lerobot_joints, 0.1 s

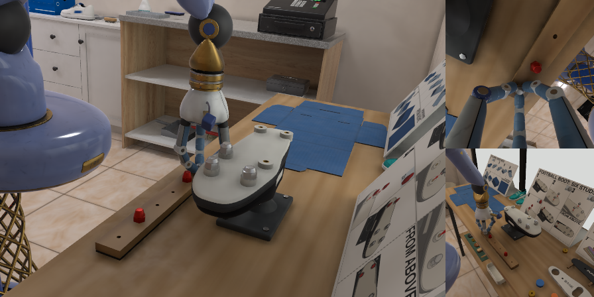R joints -18 25 1 125 -2 31 -159, 408 121 30, -1 -1 -100, -100 0 1, 13, tips 0 -14 145, 12 7 146, -13 7 146. Torso joints 494. Base. Camera 703 -518 356, -34 86 -38, 91 40 8
{"j1.pos": -18.0, "j2.pos": 25.4, "j3.pos": 1.5, "j4.pos": 124.5, "j5.pos": -1.6, "j6.pos": 30.7, "j7.pos": -159.1, "grip.pos": 9, "thumb_x.pos": 0.0, "thumb_y.pos": -14.1, "thumb_z.pos": 145.1, "index_x.pos": 12.1, "index_y.pos": 6.9, "index_z.pos": 145.9, "middle_x.pos": -13.4, "middle_y.pos": 6.9, "middle_z.pos": 145.7, "t1.pos": 493.7, "forward.pos": 0.0, "left.pos": 0.0, "turn_left.pos": 0.0}

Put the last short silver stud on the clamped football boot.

{"j1.pos": -18.1, "j2.pos": 25.4, "j3.pos": 1.4, "j4.pos": 124.5, "j5.pos": -1.7, "j6.pos": 30.7, "j7.pos": -159.0, "grip.pos": 0, "thumb_x.pos": 0.0, "thumb_y.pos": -11.7, "thumb_z.pos": 144.2, "index_x.pos": 6.8, "index_y.pos": 4.4, "index_z.pos": 143.6, "middle_x.pos": -7.3, "middle_y.pos": 4.4, "middle_z.pos": 143.4, "t1.pos": 493.6, "forward.pos": 0.2, "left.pos": -0.2, "turn_left.pos": 0.0}
